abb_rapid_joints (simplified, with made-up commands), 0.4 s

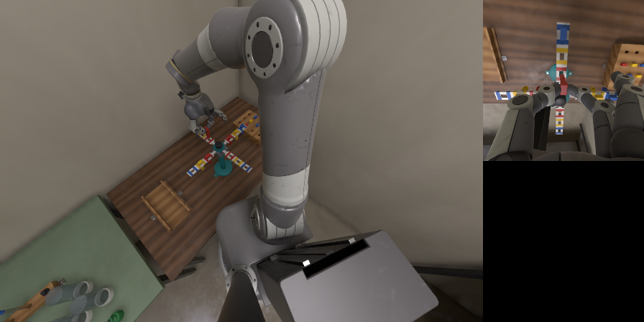R joints 13 16 32 110 -33 67 69, 535 105 306, 3 -6 -100, 47 -88 6, 7, tips 0 -16 175, 30 95 177, 0 15 177, -30 95 176. Torso joints 756. Base. Camera 3 133 869, 47 -18 -86, -36 -93 0
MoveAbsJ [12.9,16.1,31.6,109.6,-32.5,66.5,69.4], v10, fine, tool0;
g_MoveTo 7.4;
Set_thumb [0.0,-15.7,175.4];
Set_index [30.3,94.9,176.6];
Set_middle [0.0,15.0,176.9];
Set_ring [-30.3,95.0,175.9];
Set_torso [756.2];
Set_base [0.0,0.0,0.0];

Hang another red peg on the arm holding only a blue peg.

MoveAbsJ [11.3,17.6,31.0,110.2,-34.3,64.8,72.1], v40, fine, tool0;
g_MoveTo 0.0;
Set_thumb [0.0,4.6,166.0];
Set_index [30.3,94.8,176.6];
Set_middle [0.0,-15.9,161.5];
Set_ring [-30.3,94.6,176.1];
Set_base [0.3,0.0,0.0];
